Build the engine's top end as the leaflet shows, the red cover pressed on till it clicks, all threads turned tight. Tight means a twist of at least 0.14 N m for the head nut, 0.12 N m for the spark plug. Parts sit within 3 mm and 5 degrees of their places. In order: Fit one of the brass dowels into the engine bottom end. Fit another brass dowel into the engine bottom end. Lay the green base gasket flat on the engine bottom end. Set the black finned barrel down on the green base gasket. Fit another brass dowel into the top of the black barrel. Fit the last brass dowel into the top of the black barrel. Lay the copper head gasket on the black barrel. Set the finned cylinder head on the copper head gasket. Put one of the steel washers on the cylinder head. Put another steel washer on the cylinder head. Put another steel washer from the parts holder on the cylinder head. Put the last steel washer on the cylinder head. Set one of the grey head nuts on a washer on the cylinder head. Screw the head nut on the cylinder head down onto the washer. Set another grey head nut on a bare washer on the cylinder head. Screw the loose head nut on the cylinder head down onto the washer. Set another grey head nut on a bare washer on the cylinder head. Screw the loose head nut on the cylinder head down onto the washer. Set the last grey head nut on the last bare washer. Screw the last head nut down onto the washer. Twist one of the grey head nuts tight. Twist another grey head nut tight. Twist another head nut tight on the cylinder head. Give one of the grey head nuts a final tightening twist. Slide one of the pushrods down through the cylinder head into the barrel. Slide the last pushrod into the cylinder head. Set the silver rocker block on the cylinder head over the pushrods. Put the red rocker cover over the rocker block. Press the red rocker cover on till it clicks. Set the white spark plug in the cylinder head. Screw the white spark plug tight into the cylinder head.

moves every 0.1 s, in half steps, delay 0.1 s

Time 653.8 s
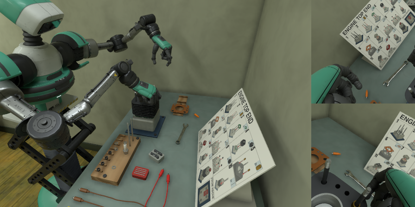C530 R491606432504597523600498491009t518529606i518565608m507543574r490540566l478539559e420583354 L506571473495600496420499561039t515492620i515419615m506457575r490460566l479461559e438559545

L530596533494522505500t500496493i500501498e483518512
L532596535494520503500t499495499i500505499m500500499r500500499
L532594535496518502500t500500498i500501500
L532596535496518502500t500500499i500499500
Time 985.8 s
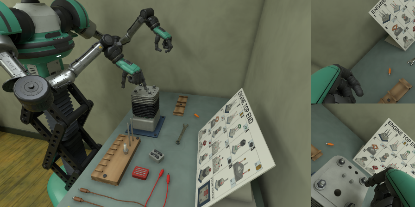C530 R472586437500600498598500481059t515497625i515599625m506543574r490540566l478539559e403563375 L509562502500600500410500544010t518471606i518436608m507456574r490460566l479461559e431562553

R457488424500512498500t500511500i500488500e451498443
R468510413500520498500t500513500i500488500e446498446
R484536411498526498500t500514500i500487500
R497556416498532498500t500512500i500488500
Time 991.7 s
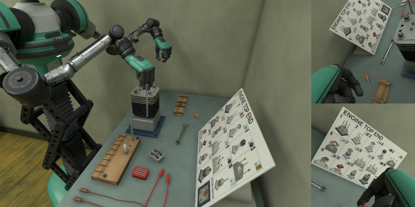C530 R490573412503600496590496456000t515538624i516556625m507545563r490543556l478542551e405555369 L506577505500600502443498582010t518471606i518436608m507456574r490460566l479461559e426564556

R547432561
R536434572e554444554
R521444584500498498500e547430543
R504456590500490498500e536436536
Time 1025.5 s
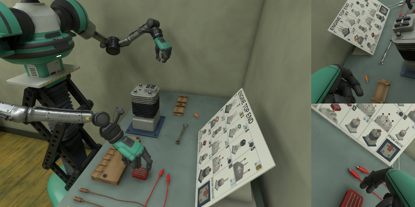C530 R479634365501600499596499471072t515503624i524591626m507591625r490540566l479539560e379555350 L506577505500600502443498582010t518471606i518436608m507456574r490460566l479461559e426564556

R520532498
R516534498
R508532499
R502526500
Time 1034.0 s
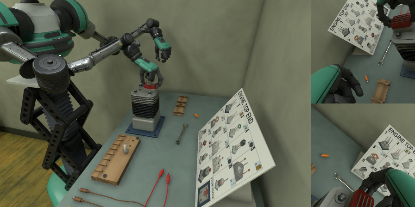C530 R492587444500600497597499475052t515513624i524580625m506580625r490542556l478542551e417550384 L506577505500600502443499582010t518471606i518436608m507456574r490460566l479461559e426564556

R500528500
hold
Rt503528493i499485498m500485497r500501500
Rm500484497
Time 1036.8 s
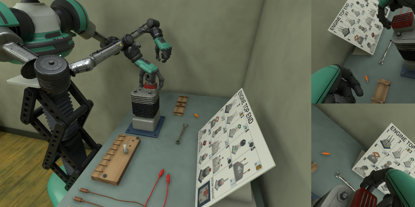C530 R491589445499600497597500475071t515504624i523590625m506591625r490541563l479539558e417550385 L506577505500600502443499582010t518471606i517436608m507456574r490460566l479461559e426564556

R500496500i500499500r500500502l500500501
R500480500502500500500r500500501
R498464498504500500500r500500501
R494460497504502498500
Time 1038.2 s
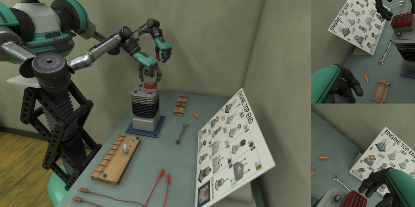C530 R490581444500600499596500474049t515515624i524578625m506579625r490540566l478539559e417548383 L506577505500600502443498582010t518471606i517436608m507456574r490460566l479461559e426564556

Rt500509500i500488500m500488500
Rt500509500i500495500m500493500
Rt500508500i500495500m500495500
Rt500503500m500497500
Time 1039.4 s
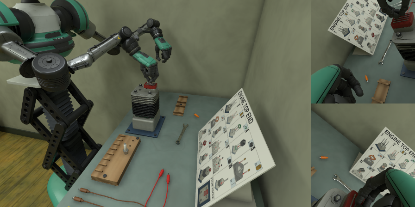C530 R490581444500600499596500474000t517543621i523556624m506556623r490540564l479540558e417548383 L506577505500600502443498582010t518471606i518436608m507456574r490460566l479461559e426564556

Rl500500501
hold
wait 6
R498502502
R498504502500500502500
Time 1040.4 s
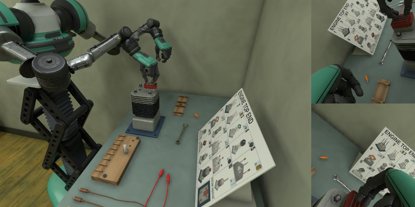C530 R490581444500600499596500474016t515532624i523563626m506562626r490540566l479539560e417548383 L506577505500600502443498582010t518471606i517436608m507456574r490460566l479461559e426564556

R500506500
R500504500
hold
hold
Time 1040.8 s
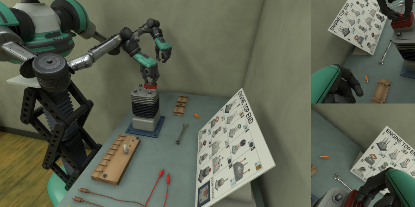C530 R490582445499600499596501474016t515532624i523563626m506562626r490540566l479539560e417549384 L506577505500600502443498582010t518471606i518436608m507456574r490460566l479461559e426564556

hold
R500502500
R500506500
R500510500
R498512498
R498516498i501500500
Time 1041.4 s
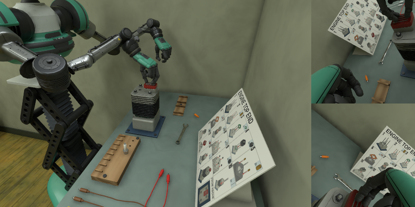C530 R490582445500600499597500474015t515532624i523562626m506562625r490540566l479539560e417549384 L506577505500600502443499582010t518471606i518436608m507456574r490460566l479461559e426564556

R498518498
R498522500
R498526500
R498528500
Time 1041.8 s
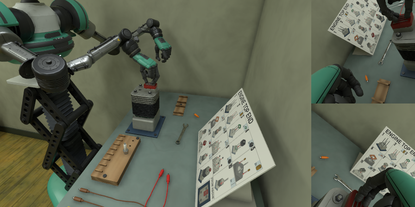C530 R490583445501600499596499474015t515531625i524561625m506562625r490540566l479539560e417549384 L506577505500600502443499582010t518471606i517436608m507456574r490460566l479461559e426564556

R498532500t500501500e498504496
R498536500i500502501
R496538500m501502501
R496538500499498506500
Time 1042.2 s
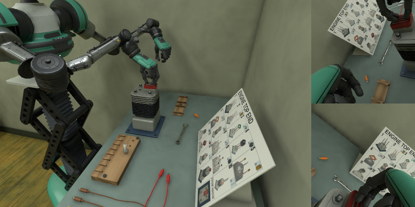C530 R491583444502600500596498474015t515530625i524561625m506561625r490540566l479539560e417549383 L506577505500600502443499582010t518471606i517436608m507456574r490460566l479461559e426564556

Ri501503501m501503502
hold
hold
R498528500t500502499i501503501m500503502
R498516500
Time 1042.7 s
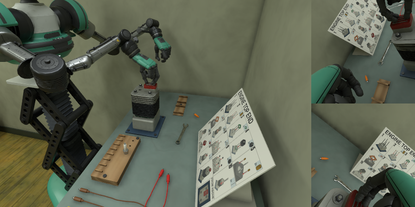C530 R490583445502600500597498474015t515531625i524562625m507562625r490540566l479539560e417549383 L506576505500600502443499582010t518471606i517436608m507456574r490460566l479461559e426564556

R498504500m500503502
R498494500
R500494500t500500501
R500494500t500499501i500500501
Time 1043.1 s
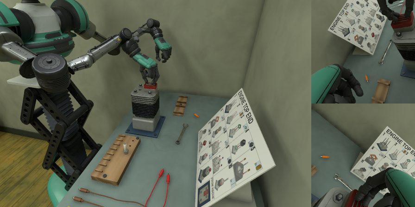C530 R490582445500600499597500474016t515532624i524564626m507564626r490540566l479539560e417549383 L507577505500600502443498582010t518471606i517436608m507456574r490460566l479461559e426564556

Ri499498499m500499499
Rm500498499
Ri500499499
R500490500
R500482500
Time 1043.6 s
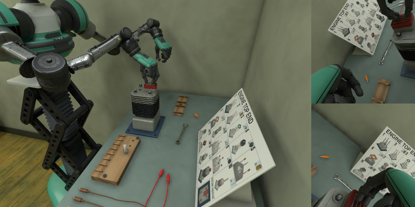C530 R490582445499600499597500474016t515531625i524562625m507563626r490540566l479539560e417548383 L506577505500600502443499582010t518471606i518436608m507456574r490460566l479461559e426564556

R500484502
hold
R500500500
hold
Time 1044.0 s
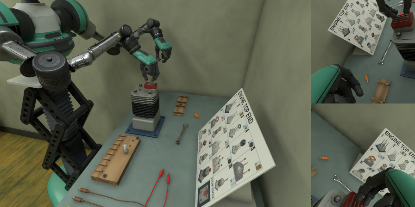C530 R490579445499600499597500474016t515531625i524563625m507563626r490540566l479539560e418547384 L506577505500600502443498582010t518471606i517436608m507456574r490460566l479461559e426564556

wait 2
R490498485500490500500t500495500i500505501m500505500
R480498466500482500500
R467502439500474500500i500504500
R457508418502466500500e437502402
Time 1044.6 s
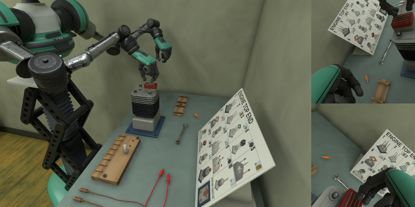C530 R488579442499600499598500481023t515528625i524566626m507566626r490540566l479539560e416548379 L506577505500600502443499582010t518471606i517436608m507456574r490460566l479461559e426564556

R454522409502462500500e420500394
R456534408502462498500
R458548412500462500500
R461552416500462500500
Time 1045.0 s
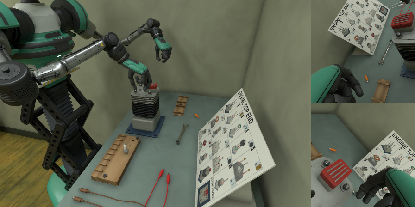C530 R479583424500600500600500506026t515527625i524567625m507568626r490540566l479539560e400548359 L506577504500600502443499582010t518471606i517436608m507456574r490460566l479461559e426564556

R463558418500464500500
R465562417500464500500
R467566419500462500500
R469570423502462500500
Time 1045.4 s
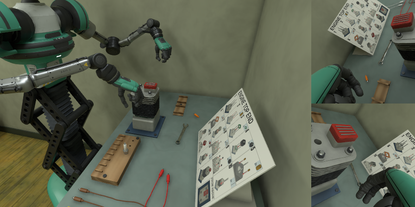C530 R471595407501600500595500533026t515527625i524567625m507568626r490540566l479539560e382547347 L506577505500600502443499582010t518471606i517436608m507456574r490460566l479461559e426564556

R474574428502462500500
R476576432500462498500
R479572440500466498500
R483562452500472500500
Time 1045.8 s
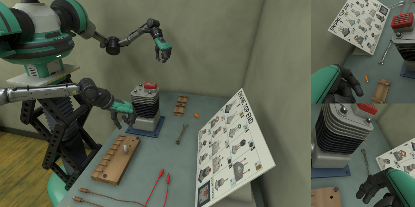C530 R465610392501600501582499557026t515527625i524567625m507568626r490540566l479539560e371545342 L506577505500600502443499582010t518471606i517436608m507456574r490460566l479461559e426564556

R488544465500478500500
R492528479500484500500
R495514490498490500500
hold
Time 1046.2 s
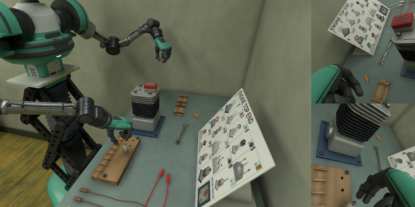C530 R462620384501600502572498570026t515527625i524567625m507568626r490540566l479539560e370547343 L506577505500600502443498582010t518471606i517436608m507456574r490460566l479461559e426564556

R500498500
hold
R500500502500502500500
R507504509502508500500
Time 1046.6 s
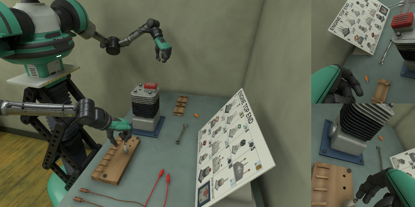C530 R462621384501600501571499571026t515527625i524567625m507568626r490540566l479539560e370547343 L506577505500600502443498582010t518471606i517436608m507456574r490460566l479461559e426564556

R512512517502514500500e510502503
R512522519500514498500
R512528515500512498500
R505534510
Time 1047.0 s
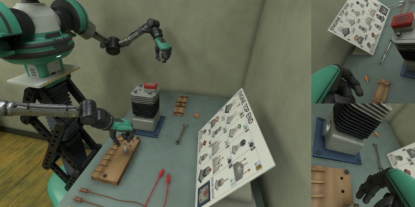C530 R464624387502600501576498565026t515527625i524567625m507568626r490540566l479539560e372548344 L506577505500600502443498582010t518471606i517436608m507456574r490460566l479461559e426564556

R500534504
R500522500
R500508500
R500500500500502500500
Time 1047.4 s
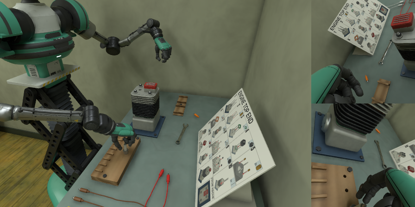C530 R465630387502600501577498563026t515527625i524567625m507568626r490540566l479539560e373551345 L506577505500600502443498582010t518471606i517436608m507456574r490460566l479461559e426564556

hold
hold
Rt500505500i500497500m500496500
Rt500507500i500495500m500494500
hold
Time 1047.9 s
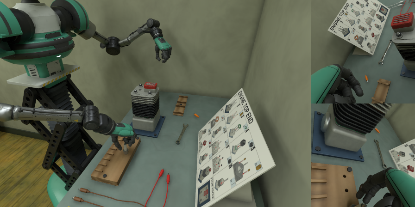C530 R464630387501600501578498563025t515527625i524567625m507567626r490540566l479539560e373551345 L506577505500600502443498582010t518471606i517436608m507456574r490460566l479461559e426564556

Rt500506500i500495500m500494500
Rt500505500i500495500m500494500
Rt500505500i500495500m500494500
Rt500506500i500495500m500494500
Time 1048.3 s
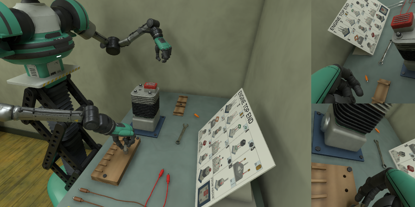C530 R464630387502600501578498563010t515535625i524561625m507559626r490540566l479539560e373551345 L506577505500600502443498582010t518471606i517436608m507456574r490460566l479461559e426564556

Rt500501499i500495500m499499499
Rt500500499i499495500
Ri499494500
Rt500507498i499499499m500496498
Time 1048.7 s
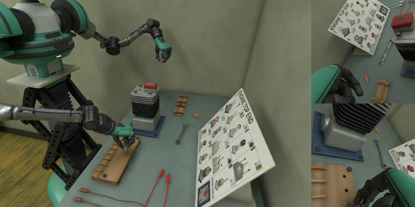C530 R464630387502600501578498563006t515536625i524555626m506558626r490540566l479539560e373551345 L506577505500600502443498582010t518471606i517436608m507456574r490460566l479461559e426564556

Rt501513497i499499498m500494498r500500498l500500498
Rr500500497
Ri499497498l501500497
Rt500509498r500500497
